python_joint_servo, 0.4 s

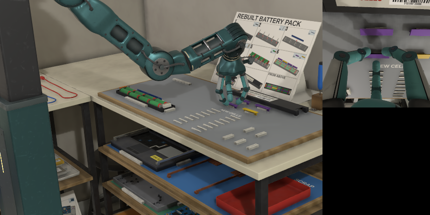R joints 17 38 71 39 -96 113, 591 -81 38, 0 0 -100, -51 -86 -1, 28, tips 0 -22 152, 19 11 152, -19 11 152. Torso joints 671. Base. Camera -549 -1343 594, 53 79 -32, 81 -58 -6
arm.servo_j([0.292, 0.657, 1.245, 0.682, -1.671, 1.966])
arm.gripper.move(0.028)
arm.move_thumb(0.000, -0.022, 0.152)
arm.move_index(0.019, 0.011, 0.152)
arm.move_middle(-0.019, 0.011, 0.152)
torso.move(0.671)
base.move(0.000, 0.000, 0.000)

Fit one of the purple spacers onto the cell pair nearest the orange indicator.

arm.servo_j([0.291, 0.651, 1.231, 0.679, -1.650, 1.960])
arm.move_index(0.019, 0.012, 0.152)
arm.move_middle(-0.020, 0.011, 0.152)
